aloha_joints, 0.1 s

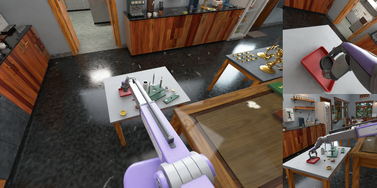R joints -7 76 269 14 -40 -23, 869 141 54, 0 0 -100, 93 37 0, 49, tips 15 13 122, 24 78 123, 6 78 123, -8 29 64, -17 31 56. Torso joints 703. Base. Head -12 49. Camera 33 155 920, 64 -14 -76, -21 -98 0
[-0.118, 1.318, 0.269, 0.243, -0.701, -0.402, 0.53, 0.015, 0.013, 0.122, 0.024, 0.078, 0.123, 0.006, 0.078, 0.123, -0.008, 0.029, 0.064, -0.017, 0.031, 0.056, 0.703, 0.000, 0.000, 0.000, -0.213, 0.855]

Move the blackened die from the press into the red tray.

[-0.117, 1.309, 0.271, 0.246, -0.692, -0.406, 0.37, 0.016, 0.026, 0.120, 0.023, 0.068, 0.122, 0.006, 0.071, 0.121, -0.009, 0.029, 0.063, -0.016, 0.031, 0.057, 0.703, 0.000, 0.000, 0.000, -0.213, 0.854]
